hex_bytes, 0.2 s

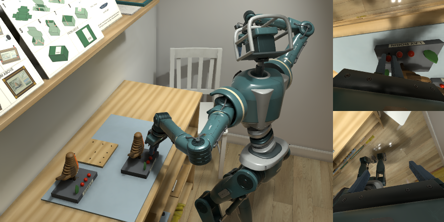R 453 792 1890, 0 100 0, 68 0 73, 110. L -44 1068 1354, -20 97 16, -62 0 -78, 16. Base. Camera 1979, 1 53 85, 100 -2 0

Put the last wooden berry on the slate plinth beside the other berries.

8008008008008008000008088018447B2811764F06800800800
